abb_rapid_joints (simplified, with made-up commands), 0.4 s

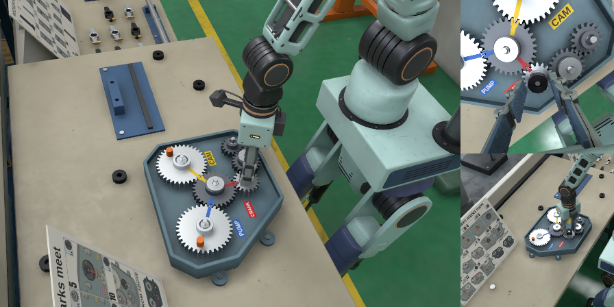R joints -11 12 -6 143 2 25 -149, 319 22 93, 1 -1 -100, -47 -88 0, 40. Torso joints 405. Base. Camera 605 551 828, -27 -60 -75, -94 34 7
MoveAbsJ [-10.8,11.8,-6.2,143.0,2.0,24.8,-149.0], v10, fine, tool0;
g_MoveTo 40.2;
Set_torso [405.2];
Set_base [0.0,0.0,0.0];

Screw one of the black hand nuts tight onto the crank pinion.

MoveAbsJ [-10.9,11.8,-6.3,143.0,2.0,24.8,-149.0], v10, fine, tool0;
g_MoveTo 18.9;
